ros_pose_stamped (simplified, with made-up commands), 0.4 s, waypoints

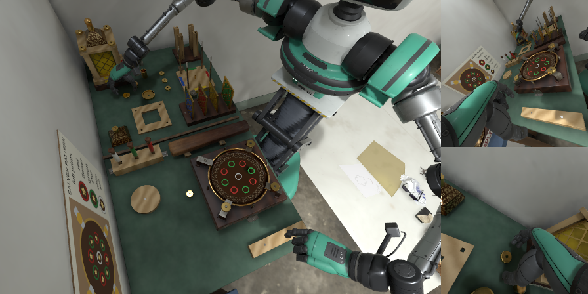R 511 -578 39, -1 0 -100, 85 -53 -1, 61, tips 15 8 124, 24 85 125, 6 85 125, -10 41 66, -21 39 59. L 516 320 179, 5 -18 -98, -24 95 -18, 48, tips 15 -4 125, 15 -89 125, 6 -44 74, -9 -40 66, -21 -39 59. Base. Camera 755 188 805, -40 -31 -86, -71 70 8
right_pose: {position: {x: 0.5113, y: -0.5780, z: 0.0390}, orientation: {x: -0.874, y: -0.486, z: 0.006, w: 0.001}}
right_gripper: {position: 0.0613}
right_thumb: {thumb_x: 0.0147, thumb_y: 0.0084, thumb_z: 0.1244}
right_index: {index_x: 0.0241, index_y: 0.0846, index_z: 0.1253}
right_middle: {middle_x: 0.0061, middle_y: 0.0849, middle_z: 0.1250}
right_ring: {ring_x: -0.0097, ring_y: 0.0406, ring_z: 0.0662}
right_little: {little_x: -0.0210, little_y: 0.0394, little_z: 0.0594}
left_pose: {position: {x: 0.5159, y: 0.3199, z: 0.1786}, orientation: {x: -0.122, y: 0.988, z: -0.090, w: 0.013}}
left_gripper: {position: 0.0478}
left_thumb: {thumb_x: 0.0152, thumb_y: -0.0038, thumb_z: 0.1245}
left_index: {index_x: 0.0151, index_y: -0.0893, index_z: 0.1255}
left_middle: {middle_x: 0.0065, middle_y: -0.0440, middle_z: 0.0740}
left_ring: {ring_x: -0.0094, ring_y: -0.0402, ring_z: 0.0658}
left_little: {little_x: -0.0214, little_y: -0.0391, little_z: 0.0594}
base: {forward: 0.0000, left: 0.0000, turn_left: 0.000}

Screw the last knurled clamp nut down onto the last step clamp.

right_pose: {position: {x: 0.5165, y: -0.5749, z: 0.0168}, orientation: {x: -0.874, y: -0.486, z: 0.006, w: 0.001}}
right_gripper: {position: 0.0264}
right_thumb: {thumb_x: 0.0147, thumb_y: 0.0257, thumb_z: 0.1244}
right_index: {index_x: 0.0241, index_y: 0.0640, index_z: 0.1253}
right_middle: {middle_x: 0.0061, middle_y: 0.0647, middle_z: 0.1250}
right_ring: {ring_x: -0.0098, ring_y: 0.0406, ring_z: 0.0653}
right_little: {little_x: -0.0216, little_y: 0.0394, little_z: 0.0595}
left_pose: {position: {x: 0.5161, y: 0.3202, z: 0.1783}, orientation: {x: -0.121, y: 0.989, z: -0.088, w: 0.012}}
left_gripper: {position: 0.0463}
left_thumb: {thumb_x: 0.0153, thumb_y: -0.0039, thumb_z: 0.1245}
left_index: {index_x: 0.0151, index_y: -0.0897, index_z: 0.1255}
left_middle: {middle_x: 0.0065, middle_y: -0.0440, middle_z: 0.0741}
left_ring: {ring_x: -0.0095, ring_y: -0.0403, ring_z: 0.0658}
left_little: {little_x: -0.0213, little_y: -0.0391, little_z: 0.0600}
base: {forward: -0.0001, left: -0.0004, turn_left: 0.000}
